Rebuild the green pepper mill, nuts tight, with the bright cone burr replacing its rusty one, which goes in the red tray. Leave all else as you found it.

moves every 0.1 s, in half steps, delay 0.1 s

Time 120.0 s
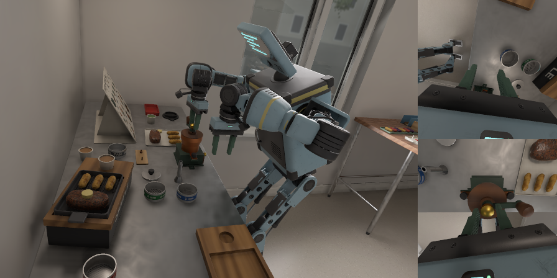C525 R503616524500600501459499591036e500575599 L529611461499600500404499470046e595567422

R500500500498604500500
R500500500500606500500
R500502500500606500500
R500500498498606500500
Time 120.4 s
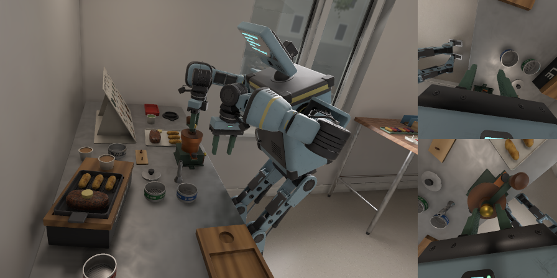C525 R503616524500600500537499593036e500573600 L529611461499600500404499470046e596567422

R500500500498604500500
R500500500498604500500
R500500500498606500500
R500500500500606500500e502486502
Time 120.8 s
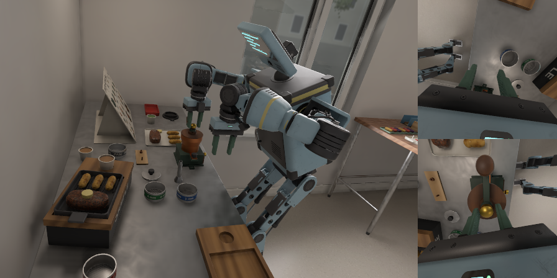C525 R503616523500600500592500539036e500572600 L529611461499600500404499470046e596567422

R500500500500606500500
R500498500498606500500
R498498502498606500500
R498500502498604500500
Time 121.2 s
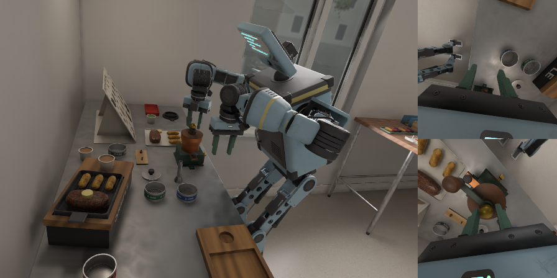C525 R503616523500600499592500461036e501570601 L529611461499600500404499471046e595567422

R500500500500604500500
R502500498500606500500e504482501
R500500498498606500500
R500500500498606500500
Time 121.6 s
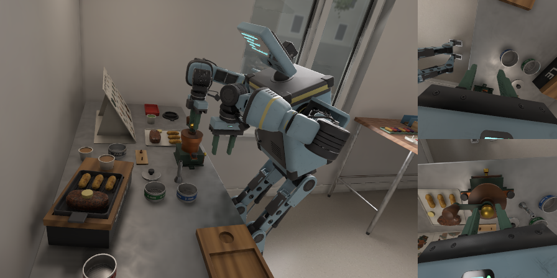C525 R503616524500600500536500407036e501567601 L529611461499600500404499470046e595567422

R500502502498606498500
R500500502500604500500
R498498500500598500464
R500500498498562500500
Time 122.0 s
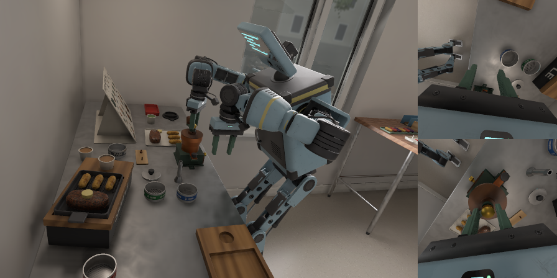C525 R503616524499600500459500409036e501565601 L529611461499600500404500470046e595567422

R500502500500522500500
hold
R502502500500500500500
hold
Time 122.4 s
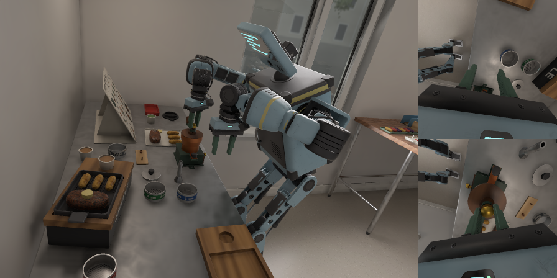C525 R503616523499600500435499424027e502564601 L529611461499600500404499470046e595567422

R502502500500492500500
R502502500500454500500
R502502500500414500500
R502502500502396500500
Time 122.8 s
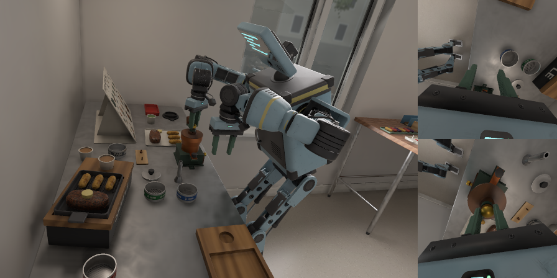C525 R503616523499600500454499411027e502565601 L529611461499600500404500471046e595567422

R502502500502392500500
R502502500502392500500
R502502500502392500500e498508498
R502502500502392500500
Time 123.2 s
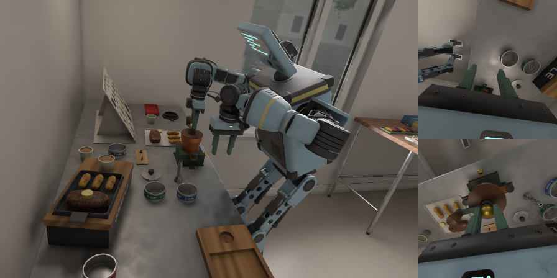C525 R503616524500600499531499405027e501568601 L529611461499600500404499471046e595567422

R502502500502392500500
R502502500502392500500
R502502500502392500500
R502502500502392500500
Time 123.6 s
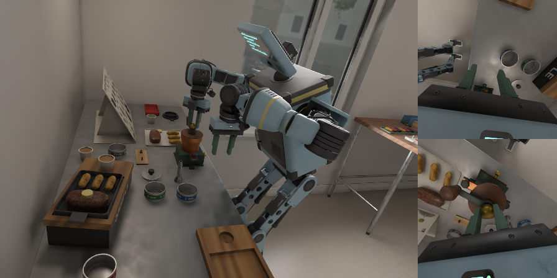C525 R503616524501600499590499457027e500570601 L529611461499600500404499471046e595567422

R502502500502392502500
R502502498502390502500
R502500498502390502500
R504500499502392500500
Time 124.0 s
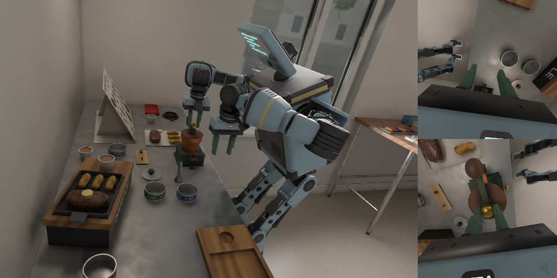C525 R503616524501600500593500536027e500572600 L529611461499600500404499471046e595567422

R504500501502392500500e500502498
R504500501502392500500
R504500501502392500500
R504500501502390500500
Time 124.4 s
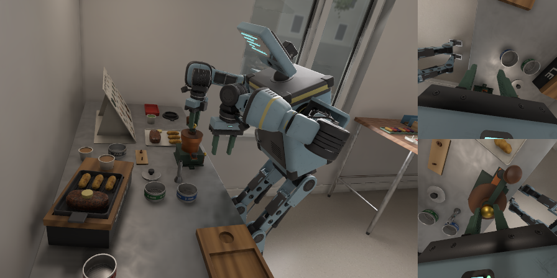C525 R503616524500600500540500592027e500573600 L529611461499600500404500470046e595567422

R504500501502390500500
R504500501502392498500
R504500501502392498500
R504500501502390500500
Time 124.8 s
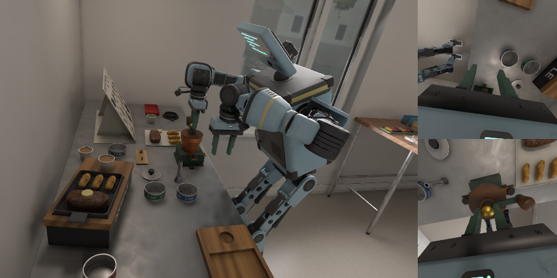C525 R503616524500600500461500592027e500575600 L529611461500600500404500470046e595567422

R504500501504392501500
R504500501504392501500
R504500501502398500500
R504500501502436502500
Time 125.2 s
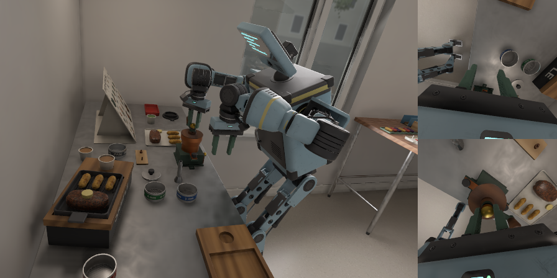C525 R503616523500600500407500536027e500576599 L529611461499600500404500471046e595567422

R504500501502476502500
hold
hold
R504500501502500500510
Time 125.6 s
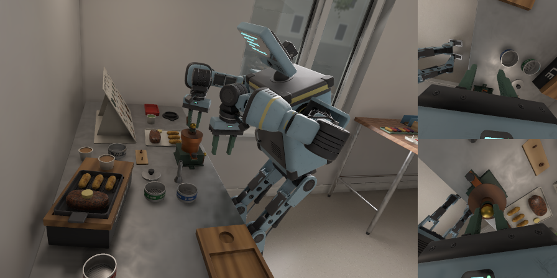C525 R503616523500600500402500518027e500576599 L529611461500600500404500471046e595567422

R504500501502500500509
R502500500500504500500
R500500500500516502500
R498500500500552500500
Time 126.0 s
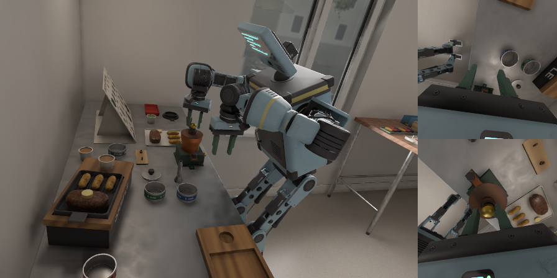C525 R503616524500600500402500521036e500576599 L530611461499600500404499470046e595567422

R500500500500586500500e501488504
R500500500498602500500
R500500500498604500500
R500502500500606500500
